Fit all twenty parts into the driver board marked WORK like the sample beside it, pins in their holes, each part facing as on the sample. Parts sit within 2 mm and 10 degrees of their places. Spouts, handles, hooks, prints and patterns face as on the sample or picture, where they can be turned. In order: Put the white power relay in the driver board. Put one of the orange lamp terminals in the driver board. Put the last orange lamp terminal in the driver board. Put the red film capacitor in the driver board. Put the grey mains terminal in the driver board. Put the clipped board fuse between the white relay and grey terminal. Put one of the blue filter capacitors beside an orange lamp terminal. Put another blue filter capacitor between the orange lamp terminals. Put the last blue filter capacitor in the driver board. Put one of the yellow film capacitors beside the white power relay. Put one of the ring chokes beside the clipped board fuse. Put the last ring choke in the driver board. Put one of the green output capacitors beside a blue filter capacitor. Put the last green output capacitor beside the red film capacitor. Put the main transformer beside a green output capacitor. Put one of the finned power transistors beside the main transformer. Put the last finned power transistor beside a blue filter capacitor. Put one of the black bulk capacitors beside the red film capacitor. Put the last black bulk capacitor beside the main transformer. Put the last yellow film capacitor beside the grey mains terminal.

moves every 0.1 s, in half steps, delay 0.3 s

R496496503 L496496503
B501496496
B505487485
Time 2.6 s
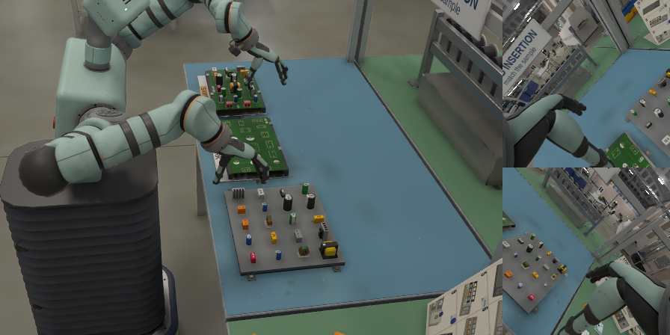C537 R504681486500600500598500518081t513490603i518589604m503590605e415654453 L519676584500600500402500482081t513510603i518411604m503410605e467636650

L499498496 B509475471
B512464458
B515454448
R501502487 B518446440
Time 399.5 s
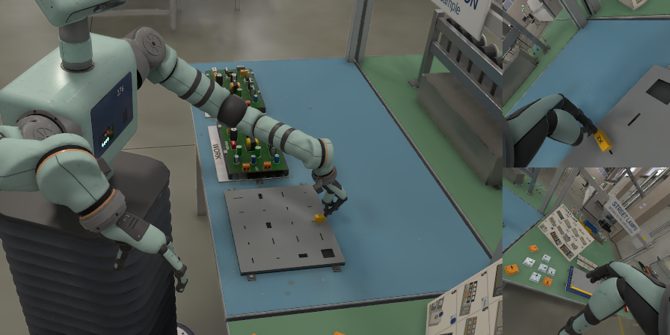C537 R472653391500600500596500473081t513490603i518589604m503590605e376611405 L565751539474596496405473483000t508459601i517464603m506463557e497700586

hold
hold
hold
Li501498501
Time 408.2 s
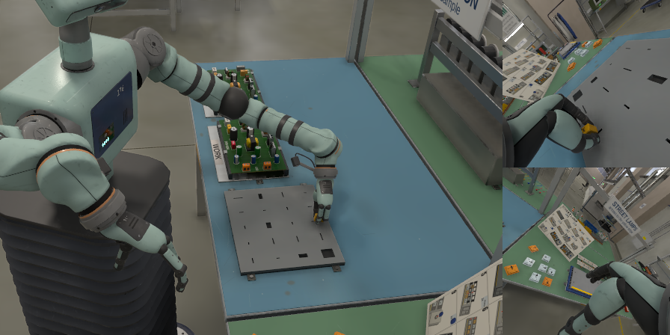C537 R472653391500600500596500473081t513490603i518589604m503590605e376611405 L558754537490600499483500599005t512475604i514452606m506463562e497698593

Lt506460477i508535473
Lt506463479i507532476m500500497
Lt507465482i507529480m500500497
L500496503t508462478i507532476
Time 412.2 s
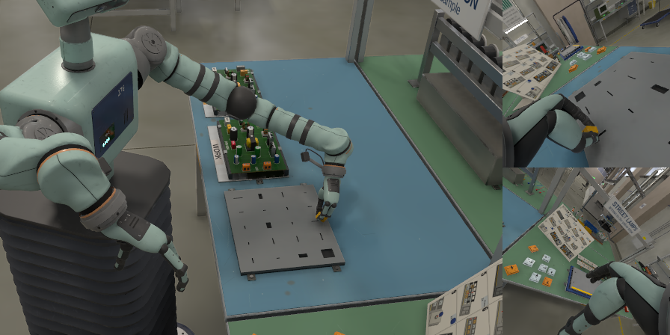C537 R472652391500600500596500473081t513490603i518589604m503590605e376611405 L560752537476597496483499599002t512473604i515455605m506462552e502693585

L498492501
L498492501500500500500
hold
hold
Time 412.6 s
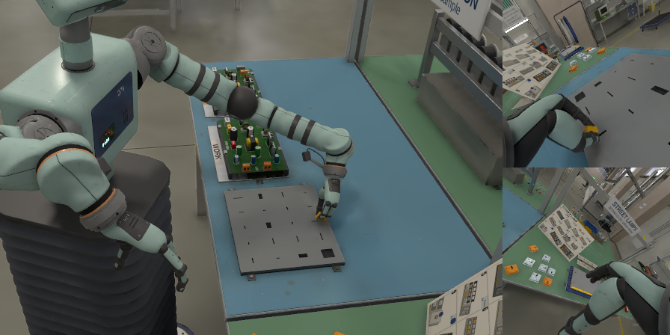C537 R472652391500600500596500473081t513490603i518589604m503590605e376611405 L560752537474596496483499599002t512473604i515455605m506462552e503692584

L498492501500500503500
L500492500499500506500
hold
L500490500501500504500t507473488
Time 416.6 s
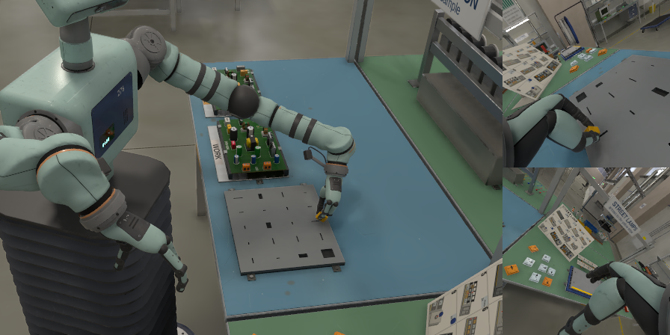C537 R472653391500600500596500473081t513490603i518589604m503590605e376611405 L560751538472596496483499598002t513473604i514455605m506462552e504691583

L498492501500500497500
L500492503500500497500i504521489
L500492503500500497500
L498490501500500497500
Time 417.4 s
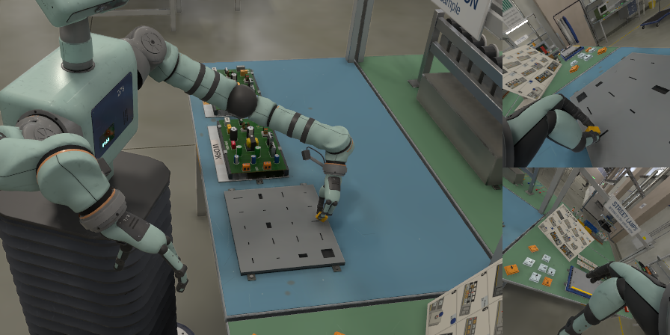C537 R472653391500600500596500473081t513490603i518589604m503590605e376611405 L560751538476597496483500599002t513473604i514455605m506462552e503692586

hold
L501492502500500497500
hold
L498492501500500497500
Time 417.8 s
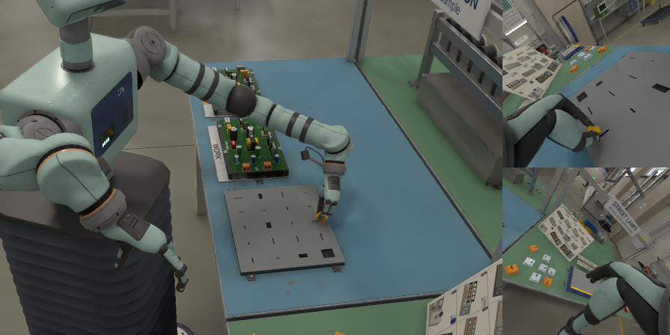C537 R472652391500600500596500473081t513490603i518589604m503590605e376611405 L561751538479598497483500599002t513473604i514455605m506462552e502693587

hold
hold
hold
hold
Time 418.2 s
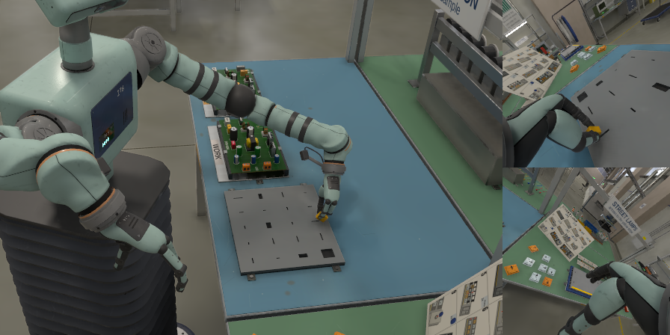C537 R472652391500600500596500473081t513490603i518589604m503590605e376611405 L561751538480598497483500599002t513473604i514455605m506462552e502693588

L496494501t503479492i503516493
Lt501493498i501506498
L496494501t501500500i501499500
Lt501501500i501499500
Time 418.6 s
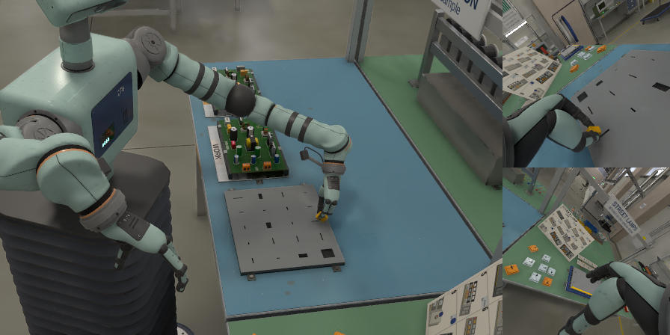C537 R472653391500600500596500473081t513490603i518589604m503590605e376611405 L561751538481598497483500599002t513473604i514455605m506462552e502693588

Lt501501500i500498500
Lt501502500i500498500
Lt500505500i499494500m500500502
Lt500506500i499490500
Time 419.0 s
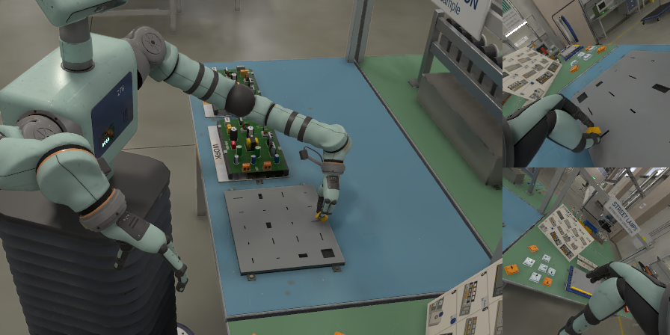C537 R472652391500600500596500473081t513490603i518589604m503590605e376611405 L560750538481598497483500599006t513475605i514453605m506462552e501693589

Lt500504500m500502506
Lt500501500i499494500m500501505
Lm499500505
Lm499500505
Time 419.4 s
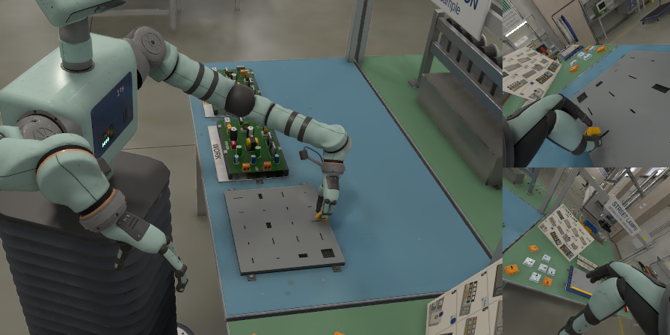C537 R472653391500600500596500473081t513490603i518589604m503590605e376611405 L560750538481598497483500599014t513480605i514446605m506462554e501693589

L498496501m500501503
L498488501m500500503
L500478503500498500500t500502500i500497500
L500472503503488500500t500506500i500494500
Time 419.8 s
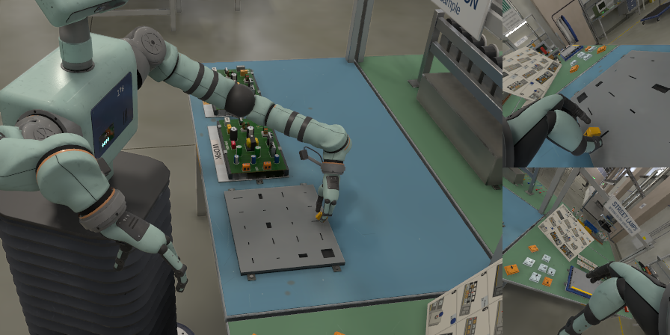C537 R472653391500600500596500473081t513490603i518589604m503590605e376611405 L560750538481598497483500599016t513480605i513441605m505463561e501693589

L498470501506476498500i500494500
L500480503510452497500
L502490503516430498500
L502494503517422500500
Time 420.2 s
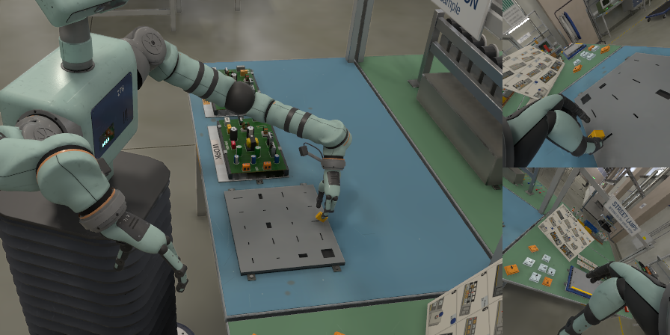C537 R472653391500600500596500473081t513490603i518589604m503590605e376611405 L560746538481598498477498597020t513483605i513438605m505463562e501693591

L503496500517420502500
L504496499516420505500
L506496501516420508500
L504498502516420511500
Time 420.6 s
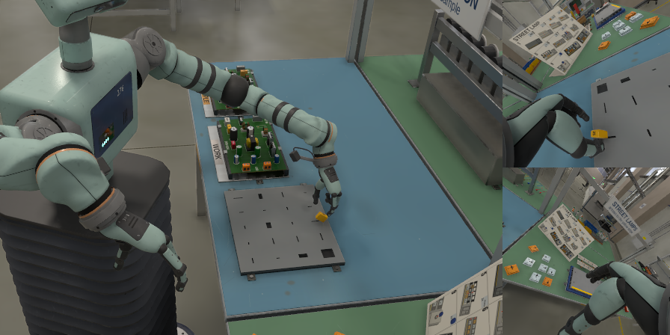C537 R472652391500600500596500473081t513490603i518589604m503590605e376611405 L561745538482598500432487572025t513486605i513435605m505463563e498693601

L505500504514422512500
L505502504511430512500
L505502504508440511500
L502500503503464508500
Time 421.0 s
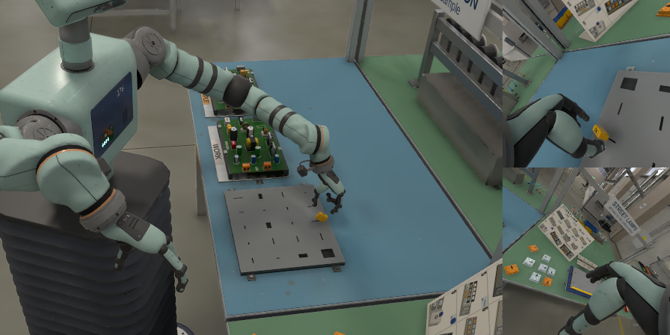C537 R472653391500600500596500473081t513490603i518589604m503590605e376611405 L562745538475597500405476519025t513486605i513435605m505463563e500692599

L498498501
L497498502500498500500
hold
hold
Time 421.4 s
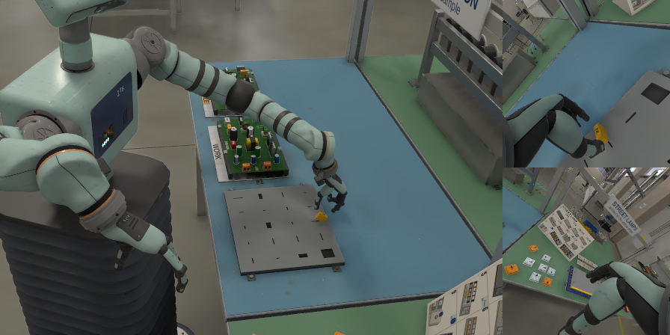C537 R472653391500600500596500473081t513490603i518589604m503590605e376611405 L563745538470595494406469484025t513486605i513435605m505463563e502691591

hold
hold
hold
hold
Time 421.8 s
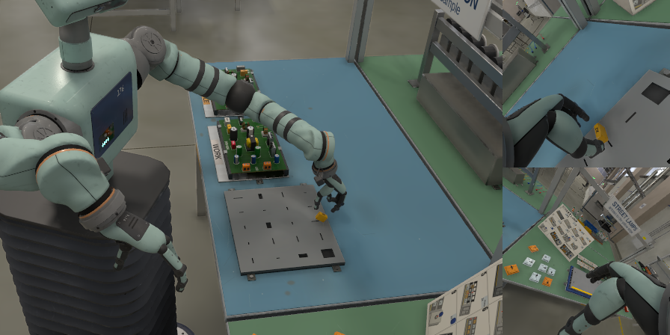C537 R472652391500600500596500473081t513490603i518589604m503590605e376611405 L563745538470595494406469483025t513486605i513435605m505463563e502691591

hold
hold
hold
hold
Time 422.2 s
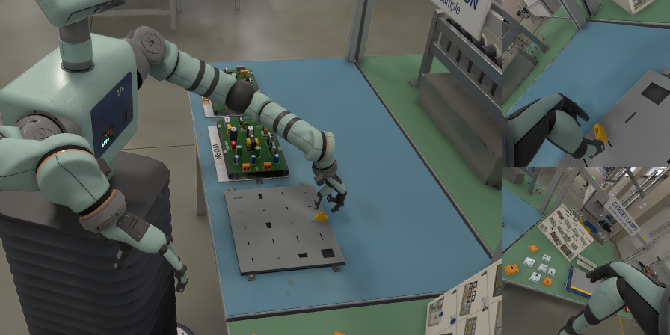C537 R472653391500600500596500473081t513490603i518589604m503590605e376611405 L563745538470595494406469483025t513486605i513435605m505463563e502691591

hold
hold
hold
hold
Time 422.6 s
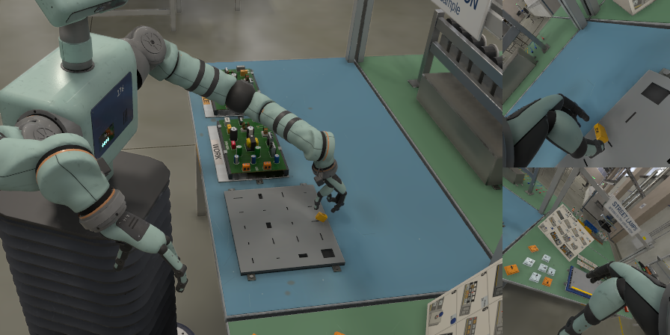C537 R472653391500600500596500473081t513490603i518589604m503590605e376611405 L563745538470595494406469483025t513486605i513435605m505463563e502691591

hold
hold
hold
hold
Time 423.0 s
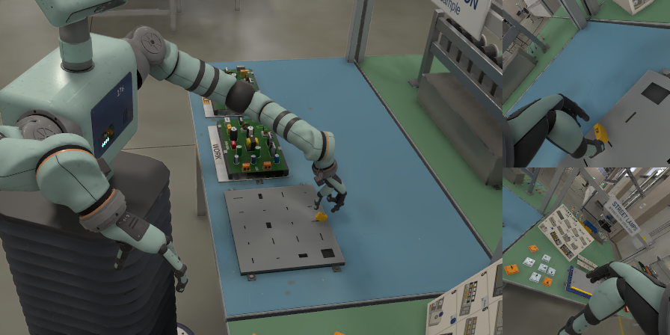C537 R472653391500600500596500473081t513490603i518589604m503590605e376611405 L563745538470595494406469483025t513486605i513435605m505463563e502691591

hold
hold
hold
hold
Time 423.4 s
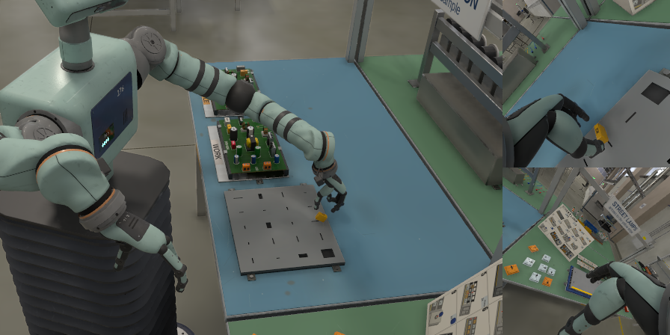C537 R472653391500600500596500473081t513490603i518589604m503590605e376611405 L563745538470595494406469483025t513486605i513435605m505463563e502691591

hold
hold
hold
hold
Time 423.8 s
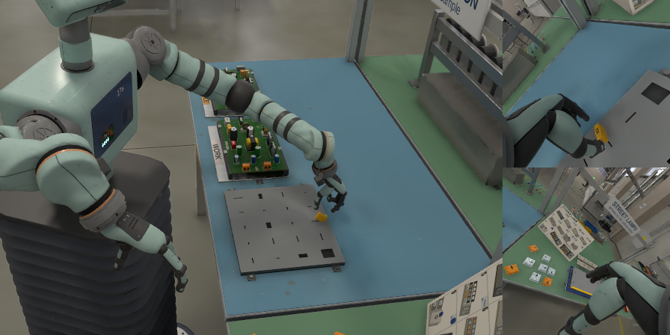C537 R472653391500600500596500473081t513490603i518589604m503590605e376611405 L563745538470595494406469483025t513486605i513435605m505463563e502691591

hold
hold
hold
hold
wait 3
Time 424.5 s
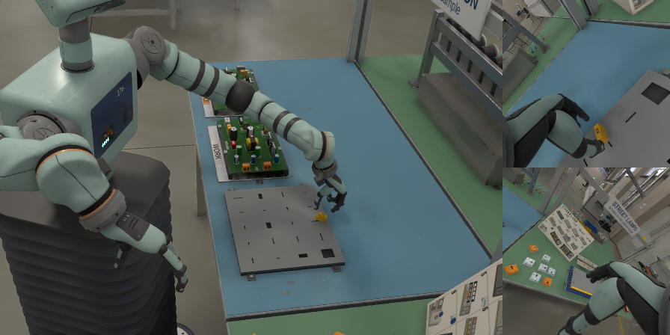C537 R472653391500600500596500473081t513490603i518589604m503590605e376611405 L563745538470595494406469483025t513486605i513435605m505463563e502691591

hold
hold
hold
hold
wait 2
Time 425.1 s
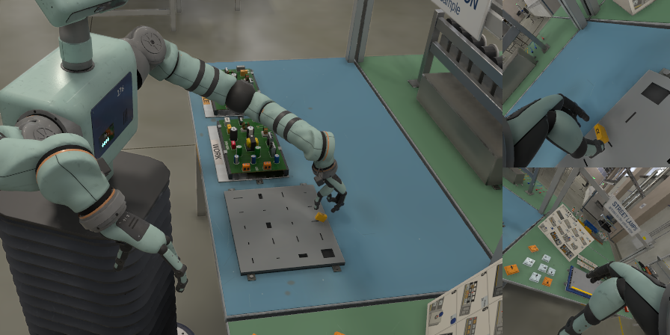C537 R472653391500600500596500473081t513490603i518589604m503590605e376611405 L563745538470595494406469483025t513486605i513435605m505463563e502691591

hold
hold
hold
hold
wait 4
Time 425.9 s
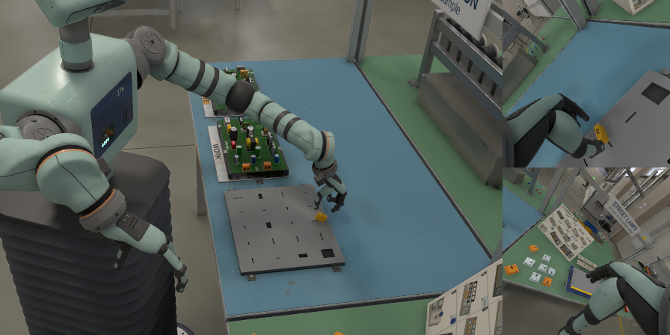C537 R472653391500600500596500473081t513490603i518589604m503590605e376611405 L563745538470595494406469483025t513486605i513435605m505463563e502691591

hold
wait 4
L504502502498500511500t500499500i500502500
L510508503497500522500
L512512503495502526500
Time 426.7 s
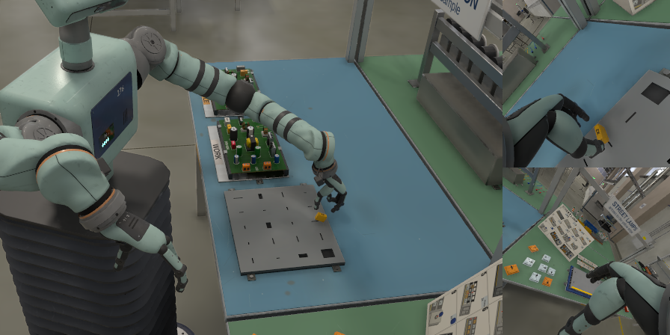C537 R472653391500600500596500473081t513490603i518589604m503590605e376611405 L563745538470595494406469483025t513486605i513435605m505463563e502691591

L511512502496502525500
L503510500498500514500
L493510500
L488512501500500500500
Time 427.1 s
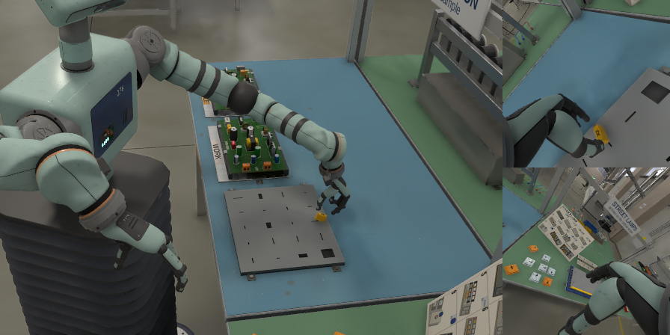C537 R472652391500600500596500473081t513490603i518589604m503590605e376611405 L564747539459591493410459484023t513486605i513436605m505463563e505689585

L488512501
L491510502
L493506500
hold
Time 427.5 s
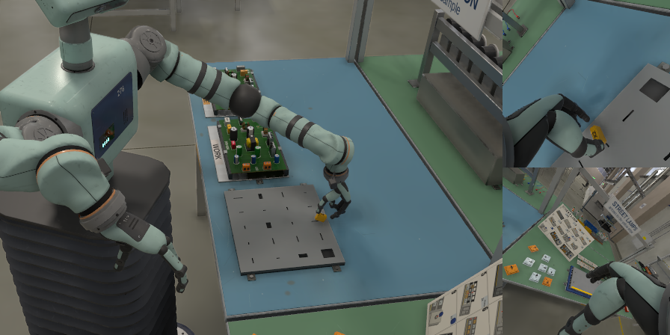C537 R472653391500600500596500473081t513490603i518589604m503590605e376611405 L564750538451587492415450485023t513485605i513437605m505463563e505689582

hold
Lt500497500i500503500
Lt500499500i500505500
Li500505500
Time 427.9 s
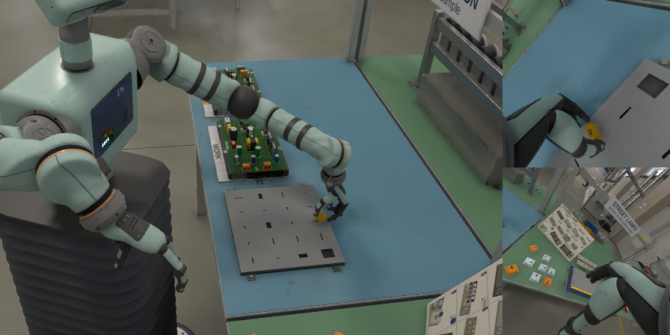C537 R472653391500600500596500473081t513490603i518589604m503590605e376611405 L563752538451587492415450485023t513486605i513437605m505463563e504690582

Lt500496499i500505499
Lt500492499i501507499m500500498
Lt500493499m500500497
Lt500491499i500506499
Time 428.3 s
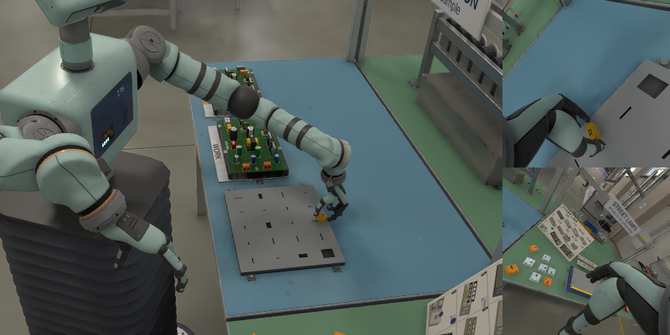C537 R472653391500600500596500473081t513490603i518589604m503590605e376611405 L563752538451587492415450485022t513485605i513437606m505463563e504690582

Lt500491499i500506499m500500497
Lt500490498i500507498
Lt501489498i501508498m500500497
Lt501487497i501509498
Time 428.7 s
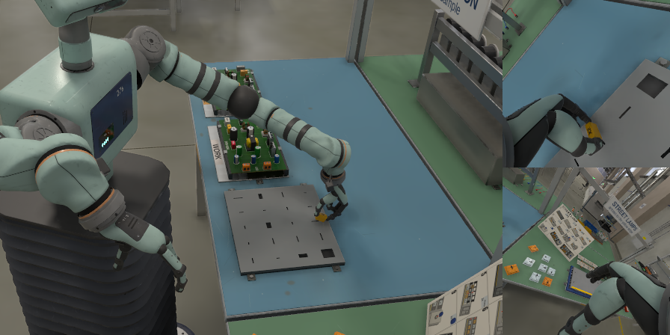C537 R472652391500600500596500473081t513490603i518589604m503590605e376611405 L563752538451587492415450485016t513482604i514444605m505463560e504691582

Lt501486497i501510498m500500498
Lt501485496i501511497
Lt502483496i502513496m500500498
L500500503t501482495i502514495
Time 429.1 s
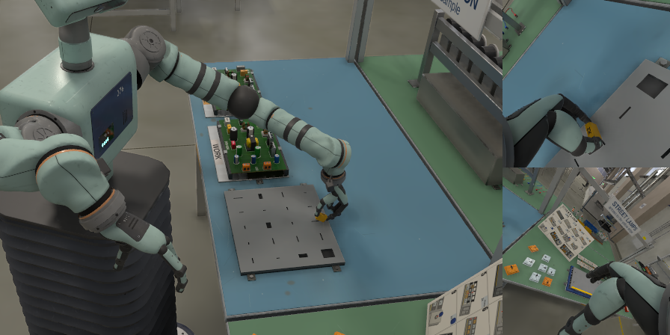C537 R472653391500600500596500473081t513490603i518589604m503590605e376611405 L563752538451587492415450485014t513481604i513445605m505463557e504690582

Lt501481495i502515495m500499498
hold
Lt502479494i502516494m500499499
L500498503498500501500
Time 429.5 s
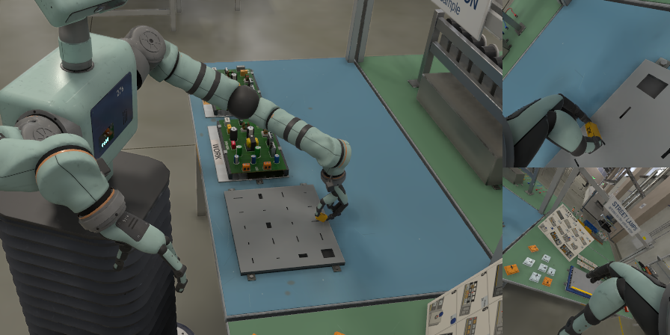C537 R472653391500600500596500473081t513490603i518589604m503590605e376611405 L563752538451587492415450485013t513480604i513445605m505463555e504690582

L502496503498500504500
hold
L504496505500500503500
L505494504501500504500
